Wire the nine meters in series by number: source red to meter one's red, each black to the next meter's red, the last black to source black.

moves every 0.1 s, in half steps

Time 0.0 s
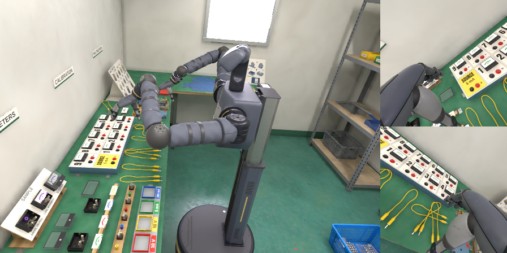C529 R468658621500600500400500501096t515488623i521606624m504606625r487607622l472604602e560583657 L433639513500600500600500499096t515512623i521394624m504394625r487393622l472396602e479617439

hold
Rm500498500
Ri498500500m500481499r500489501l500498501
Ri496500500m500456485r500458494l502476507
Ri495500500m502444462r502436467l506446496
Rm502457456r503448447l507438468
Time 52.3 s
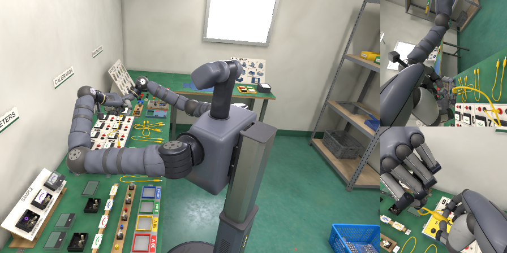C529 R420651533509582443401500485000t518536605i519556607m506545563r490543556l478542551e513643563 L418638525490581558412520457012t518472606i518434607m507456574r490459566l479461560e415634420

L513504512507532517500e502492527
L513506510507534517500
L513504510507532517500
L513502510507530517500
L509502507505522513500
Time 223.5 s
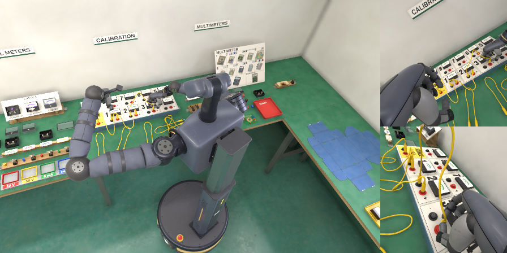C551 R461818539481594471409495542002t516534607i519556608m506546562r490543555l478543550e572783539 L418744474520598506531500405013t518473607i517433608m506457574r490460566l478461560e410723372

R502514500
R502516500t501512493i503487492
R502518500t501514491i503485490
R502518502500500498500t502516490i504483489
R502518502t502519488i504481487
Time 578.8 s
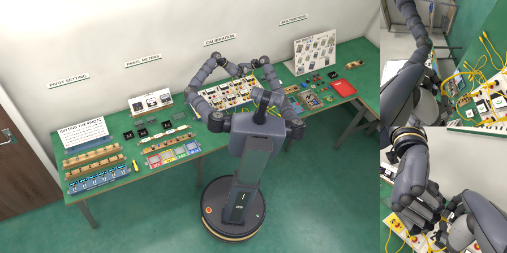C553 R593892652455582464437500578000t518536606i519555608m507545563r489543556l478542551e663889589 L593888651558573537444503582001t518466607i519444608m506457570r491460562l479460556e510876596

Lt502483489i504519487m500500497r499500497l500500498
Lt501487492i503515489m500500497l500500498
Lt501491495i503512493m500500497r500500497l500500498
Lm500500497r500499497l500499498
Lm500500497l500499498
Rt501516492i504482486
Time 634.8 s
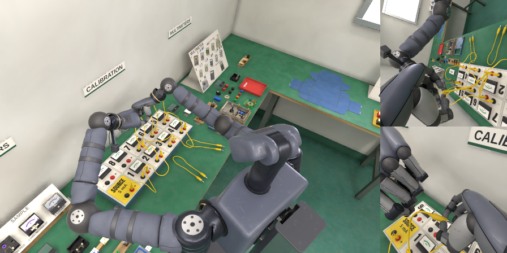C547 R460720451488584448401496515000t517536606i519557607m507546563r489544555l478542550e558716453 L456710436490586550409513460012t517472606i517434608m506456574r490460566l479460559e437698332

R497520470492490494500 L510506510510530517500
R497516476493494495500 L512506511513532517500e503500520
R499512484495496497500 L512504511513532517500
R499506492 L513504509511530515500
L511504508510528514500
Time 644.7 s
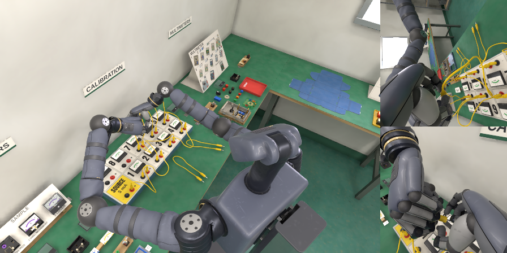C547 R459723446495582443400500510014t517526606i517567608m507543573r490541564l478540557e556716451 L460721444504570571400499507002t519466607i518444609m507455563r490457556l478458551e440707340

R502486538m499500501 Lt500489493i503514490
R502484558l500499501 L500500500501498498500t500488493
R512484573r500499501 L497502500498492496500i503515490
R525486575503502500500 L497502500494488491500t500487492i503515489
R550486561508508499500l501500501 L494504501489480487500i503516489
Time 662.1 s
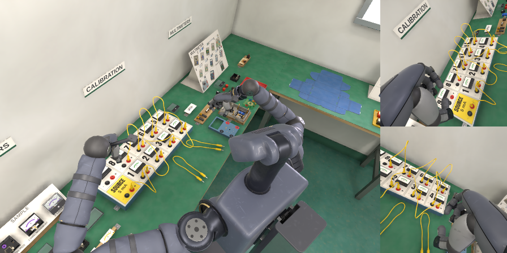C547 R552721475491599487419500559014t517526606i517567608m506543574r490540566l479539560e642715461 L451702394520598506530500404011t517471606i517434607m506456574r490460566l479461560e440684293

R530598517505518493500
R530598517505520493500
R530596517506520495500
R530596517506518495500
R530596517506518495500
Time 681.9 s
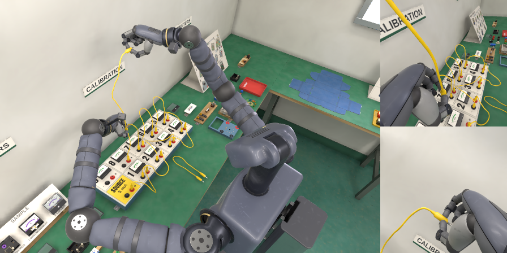C547 R456626449434575500427437526000t518536605i519556607m506545562r490543556l478542551e549671460 L452711431548586516525504403001t518465606i518443608m507456569r490460562l479460556e441689322

Lm500500497r500500497l501499498
Li505521485m500500497r500499497l500500498
hold
Lm500500497r500499497l500500498
R500502500 L500502500
R496512502498498499500 L495510504
R490528507496498495500t501517492i505481483 L490524507m500499498r500499499l500499498
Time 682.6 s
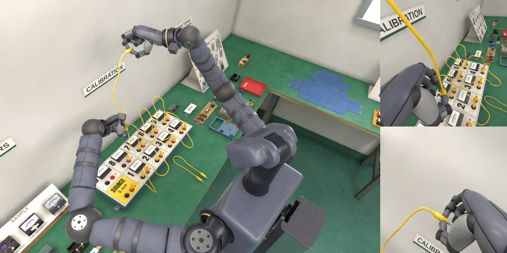C547 R456627449435576499427437526000t518536605i519556607m506545562r490543556l478542551e549671460 L451712432548586516525504403001t518465607i518443608m507456564r490459557l479460552e441689323

R480552515496498492500 L481546513499502502500
R472572519494496491500 L474564519
R468586521493494490500 L469574522499500502500r499499499
R469590522492494487500 L470576521499500502500
R474590519492494487500 L477578515e506530519
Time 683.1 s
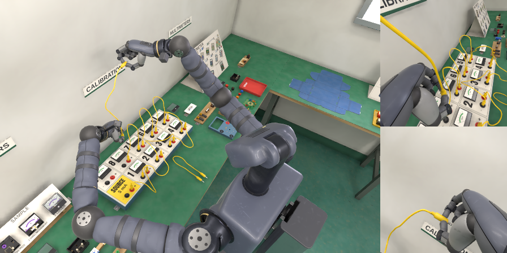C547 R450643453441580493421444526000t517536605i519556607m506545562r490543556l478542551e548681462 L445726436547587515524503403001t518465607i518443608m507455563r490458556l478459551e442698328

R482588512492494487500 L483578510
R488588506492494487500 L489578505
R494586505492494487500 L496580502
R495588504492494487500 L499580502
R497588505492496487500 L497580500
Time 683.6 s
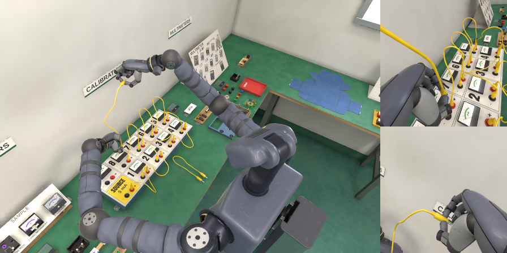C547 R447670455453586483413457525000t517536605i519556607m506545562r490543556l478542551e549694462 L442750438547587514524503403001t518465607i518443608m507455563r489458556l478459551e445708330

R498584503492496487500e509536504 L499576502
R498576503492494487500e512530504 L500570500
R499558502494496491500 L500552500
R498540499496498495500 L498534499
R498516499498498496500 L500516500
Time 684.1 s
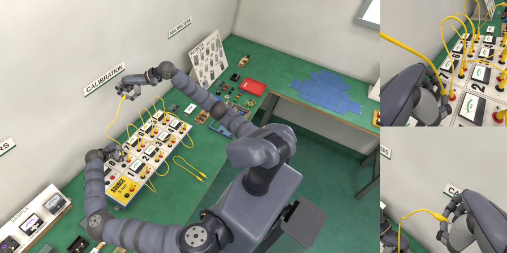C547 R446688456461589476409467524000t517536605i519556607m506545562r490543556l478542551e550702463 L441766438547587514524503403001t518465607i518443608m507455563r489458556l478459551e447716332

R500504500
R501498498500500500500 L500500500499500502500
hold
hold
hold
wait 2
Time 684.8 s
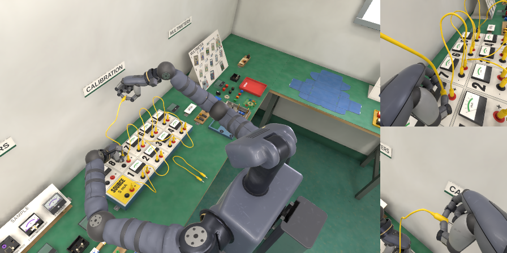C547 R446688456462589476408468524000t517536605i519556607m506545562r490543556l478542551e550702463 L441767438546588514524503403001t518465607i518443608m507455563r489458556l478459551e447716333

R500510500 L500510497
R500524500 L498522499501500498500
R498540499 L498532499e506512502
R497546500 L498532499
R498544499 L497524498
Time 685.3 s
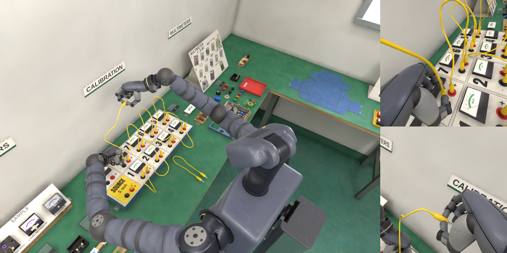C547 R446696456462589476408468524000t517536605i519556607m506545562r490543556l478542551e552707463 L441772438547587514524503403001t518465607i518443608m507455563r489458556l478459551e449719333

R500532500 L498514499
R501516498t504517492 L501506498
hold
L500500500
hold
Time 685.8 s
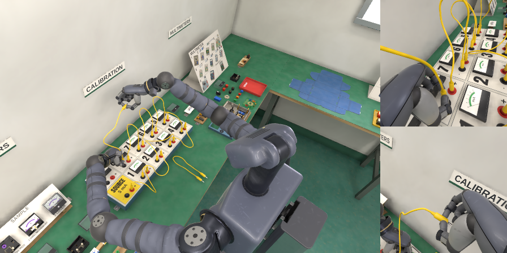C547 R446700455462589476408468524000t518536605i519556607m506545562r490543556l478542551e553710463 L441774438547587514524503403001t518465607i518443608m507455563r489458556l478459551e449720334

hold
hold
hold
hold
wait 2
L500504500t501478486i505521484r500499500
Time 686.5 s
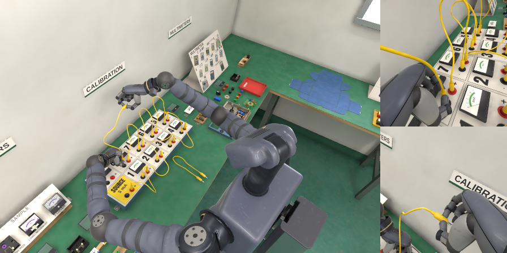C547 R446700455462589476408468524000t518536606i519556607m506545562r490543556l478542551e553710463 L441774438547587514524503403001t518465607i518443608m507455563r489458556l478459551e449720334

L501508498
L503508500
L500504500
L500504500
L500506500
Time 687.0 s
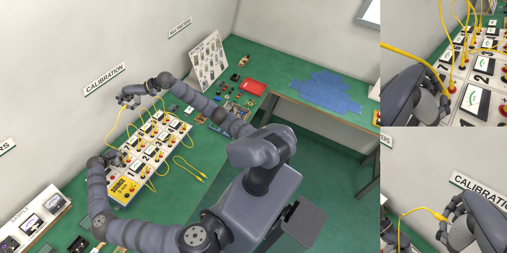C547 R446700455462589476408468524000t518536606i519556607m506545562r490543556l478542551e553710463 L441776438547587514524503403000t516465607i519444608m507455563r490457556l478459551e450721334

L502506501
L500506500
L500506500
L500506500
L500506500
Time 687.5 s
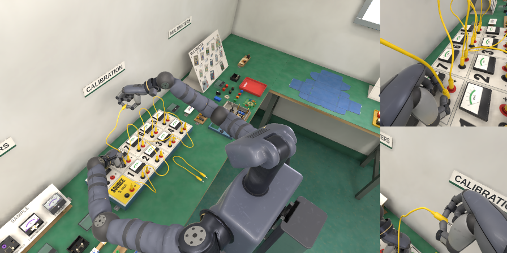C547 R446700455462589476408468524000t518536606i519556607m506545562r490543556l478542551e553710463 L441778438547587514524503403000t516465607i519444608m507455563r490457556l478459551e450722334

L498508499
L500510497
L501512498500498500500
L501512498
L501514498500500500500
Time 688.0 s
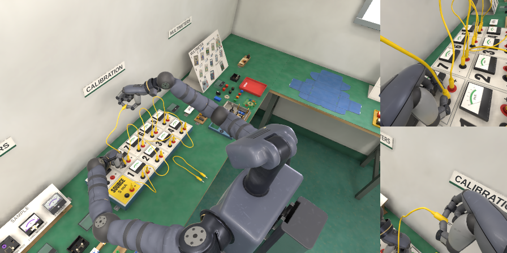C547 R446700455462589476408468524000t518536606i519556607m506545562r490543556l478542551e553710463 L441778438547587516525504403000t516465607i519444607m507455563r490457556l478459551e450722334

hold
hold
Lt504482489i504517489
hold
L501498498t501499503i500500503m500501512r500503510l501502509
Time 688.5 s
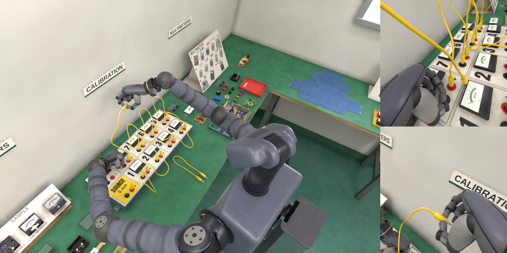C547 R446700456462589476408468524000t518536606i519556607m506545562r490543556l478542551e553710463 L441780438547587515525504403000t516459605i520450606m507455563r490457556l478459551e451723334

Lt501499500i500501500
Lt503490495i502509495m500500507r500502506l501501506
Lt504481487i504517487m500499498r500499498l500499498
Lt505478484i505519484m500500497r500500497l501500497
Lt504481487i504517487m500500497r500500497l501500498
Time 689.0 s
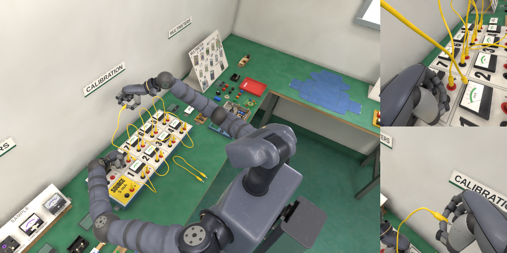C547 R446700455462589476408468524000t518536606i519556607m506545562r490543556l478542551e553710463 L441780438547587515525504403000t517459606i519450607m507456570r490459562l479460556e451723334

Lt503486490i503513490m500500497r500500497l501499498
Lt502490493i502509494l500500498
Lt501495496i501504497m500500497r500499497l500500498
Lt501500499i501500500m500500497r500499497l500500498
Lt501501499i501499500
L494494498t501504500i500495501m500500501r500500501l500500501
L484488496t500509502i499489501m499501506r500502503l501501504
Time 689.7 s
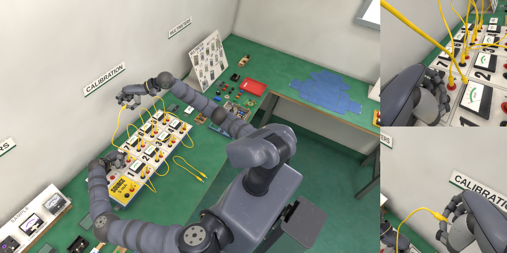C547 R446700455462589476408468524000t518536606i519556607m506545562r490543556l478542551e553710463 L441780437547587515525504403000t517461606i520448607m507456565r490459558l479460553e451723334

L469476492t500512501i498485501m499501508r500501506l500501503
L460468491i498488500m499500506
R500498500 L457460489m500499504r500500504l500500502
R503492500 L459454488i499498500
R505474496502502504500 L469438488i499500500m500500501r500500502
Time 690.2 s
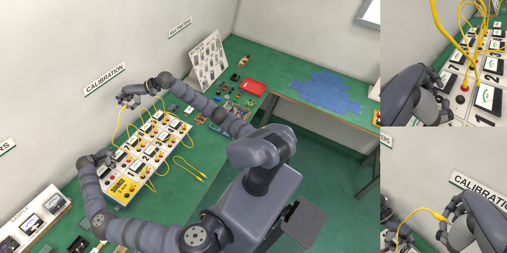C547 R446700455462589476408468524000t518536606i519556607m506545562r490543556l478542551e553709463 L431771435547587515525504403014t517473607i518433608m506456574r490460565l478461557e449719335

R509452494504502505500 L485424487498500499500t500499500l500500502
R513426492506504509500 L497408488i500501500r500500501e477452476
R517408490506506512500 L504400488i500501500e477446476
R518398488508506513500 L508396489498500499500
R517396490508504513500 L511396488
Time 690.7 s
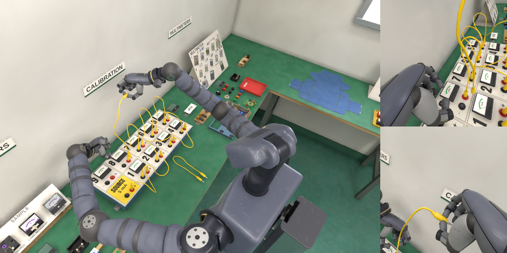C547 R448683454455587481412460525000t518536606i519556607m506545562r490543556l478542551e552701464 L429750432547587515525503403012t517472607i517433608m506456574r490460566l478461559e444707329

R517398490508504513500 L509398487498500499500
R517400490506506512500 L507396487498500499500
R517398490506506512500 L508396489e492446494
R517398490508506513500 L508398489498502499500e495442497
R517398490508506513500 L508404489e497452500
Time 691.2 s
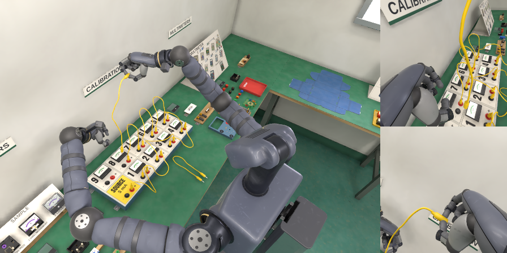C547 R453653452443582491419447526000t518536606i519556607m506545562r490543556l478542551e550687464 L431720428548587513525501403012t517472607i517434608m506456574r490460566l478461559e442693326

R518398488508506513500 L507416493498500499500e501460506
R517402490509504511500 L506440495
R514410490507504510500 L502464497498500499500
R510432493504504508500 L500484497
R506456495503504507500
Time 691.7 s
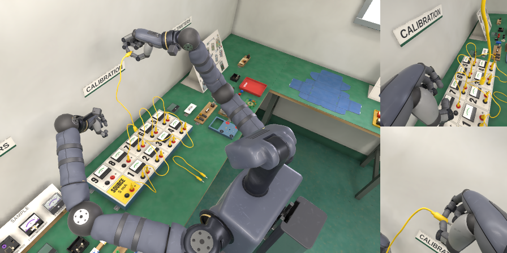C547 R456628449436576498426438526000t518536606i519556607m506545562r490543556l478542551e549673460 L433706427549587513525500403012t517472607i517434608m506456574r490460566l478461559e442687326

R503478500 L500500500
Ri505480482
hold
hold
hold
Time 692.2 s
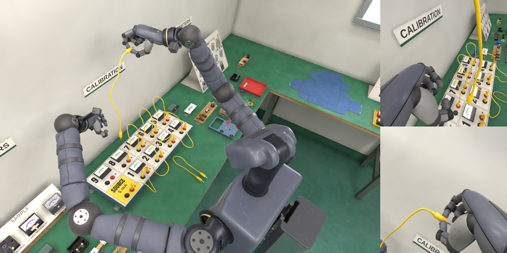C547 R457626449434575499427437526000t518536606i519556607m506545562r490543556l478542551e549671459 L433706427549586512525500403012t517472607i517434608m506456574r490460566l478461559e442687326

hold
hold
hold
hold
hold
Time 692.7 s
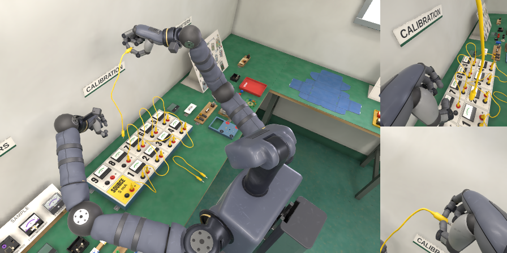C547 R457626449434575499427437526000t518536606i519556607m506545562r490543556l478542551e549671459 L433706427549586512525500403012t517472607i517434608m506456574r490460566l478461559e442687326

hold
hold
hold
hold
hold
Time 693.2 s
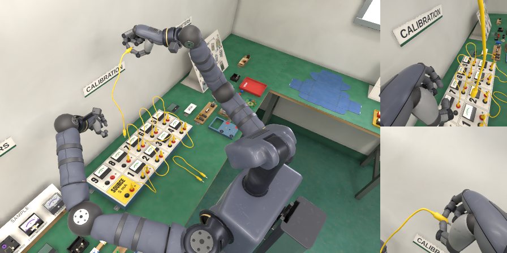C547 R457626449434575499427437526000t518536606i519556607m506545562r490543556l478542551e549671459 L433706427549586512525500403012t517472607i517434608m506456574r490460566l478461559e442687326

hold
hold
hold
hold
hold
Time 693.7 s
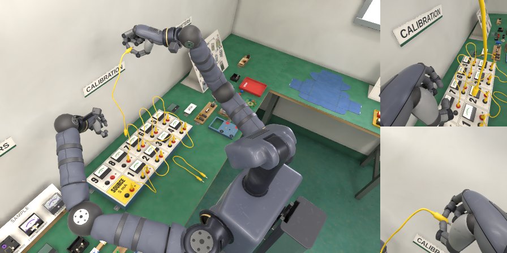C547 R457626449434575499427437526000t518536606i519556607m506545562r490543556l478542551e549671459 L433706427549586512525500403012t517472607i517434608m506456574r490460566l478461559e442687326

hold
hold
hold
hold
hold
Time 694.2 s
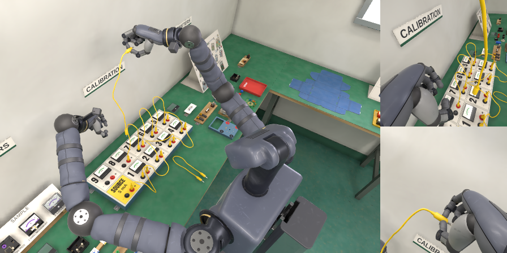C547 R457626449434575499427437526000t518536606i519556607m506545562r490543556l478542551e549671459 L433706427549586512525500403012t517472607i517434608m506456574r490460566l478461559e442687326

hold
hold
hold
hold
hold
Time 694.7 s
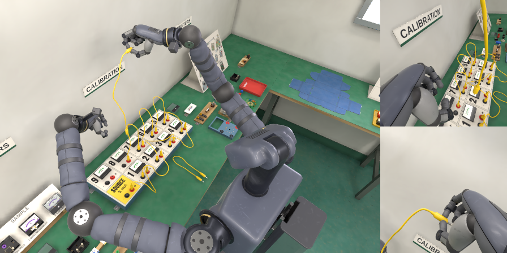C547 R457626449434575499427437526000t518536606i519556607m506545562r490543556l478542551e549671459 L433706427549586512525500403012t517472607i517434608m506456574r490460566l478461559e442687326

hold
hold
hold
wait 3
L513504502
Rt503516493 L525510506502500501500
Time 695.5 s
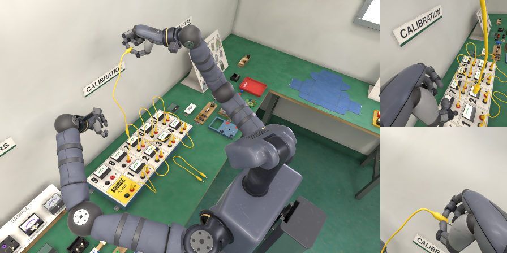C547 R457626449434575499427437526000t518536606i519556607m506545562r490543556l478542551e549671459 L434706427549586513525500403012t517472607i517434608m506456574r490460566l478461559e442687326

L545518510503500502500
L557524514504500501500
L559522513504500501500
L553518511
L542510510
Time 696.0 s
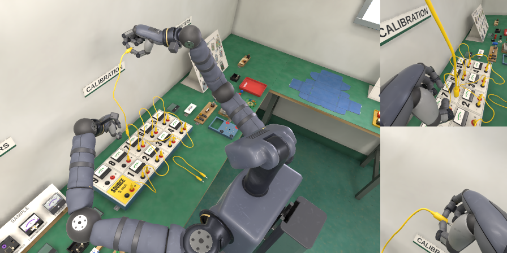C547 R457626449434575499427437526000t518536606i519556607m506545562r490543556l478542551e549671459 L447711430547587515525503403012t517472607i517434608m506456574r490460566l478461559e441690323

L533506509
L523502506
L516502504
hold
L503500500
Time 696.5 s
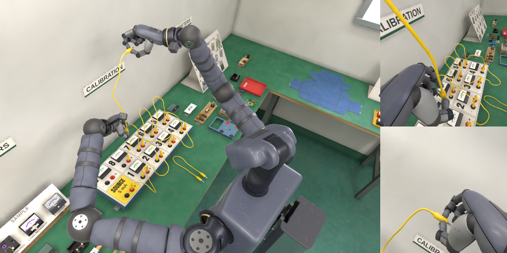C547 R457626449434575499427437526000t518536606i519556607m506545562r490543556l478542551e549671459 L452712432548587515525503403012t517472607i517434608m506456574r490460566l478461559e441691324

hold
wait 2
L498498499t500497500i500504500
Lt500496500i500505500
hold
Lt500497500i501505500
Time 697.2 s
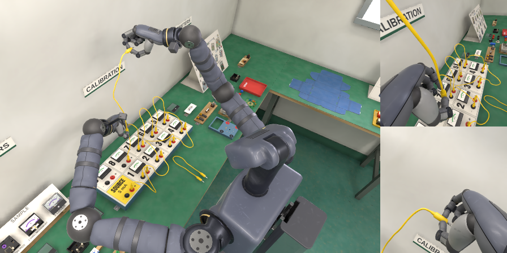C547 R457626449434575499427437526000t518536606i519556607m506545562r490543556l478542551e549671459 L452712432548587515525503403007t517469607i518438608m506457574r490460566l478461559e441691323

Li501505500
Lt500498500i501505500
Lt500498500i500505500
Lt500497500i500505500
Rt502517492i505481482 Lt501497498i501505497l501500500
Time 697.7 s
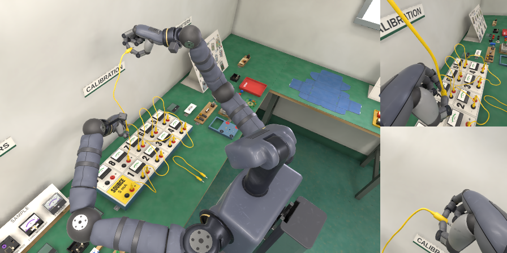C547 R457626449434575499427437526000t518536606i519556607m506545562r490543556l478542551e549671459 L452712432548587515525503403002t517467607i518443609m506457574r490460566l478461559e441691323

Lt502488492i503512491m500500497r500500498l501500498
Lt503481487i505518485r500500497
Lt502479486i504519485m500500497l501500497
Lt502477486i505521485m500500497r500500497
Lm500500497r500500497l501500498
